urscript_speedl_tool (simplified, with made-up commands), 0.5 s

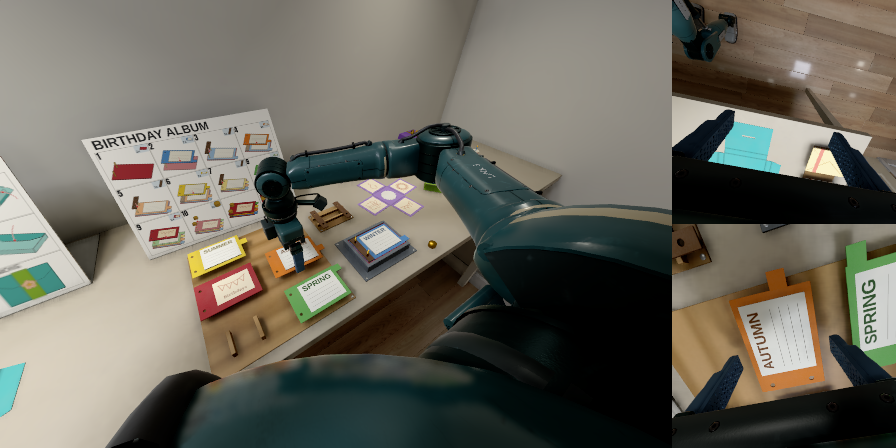R -112 433 352, 1 100 -1, 51 -1 -86, 101. L -553 235 -277, 0 100 0, -84 0 -54, 110. Base. Head -33 44. Camera 470, 0 70 72, 100 0 0

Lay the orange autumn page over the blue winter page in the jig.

right: speedl(in_tool([-0.001, 0.000, 0.020, 0.00, 0.00, 0.00]), a=5)
right: rq_move(28)
left: speedl(in_tool([0.000, 0.000, 0.000, 0.00, 0.00, 0.00]), a=5)
left: rq_move(0)
set_base([0.000, 0.000, 0.000])
set_head([0.00, 0.00])
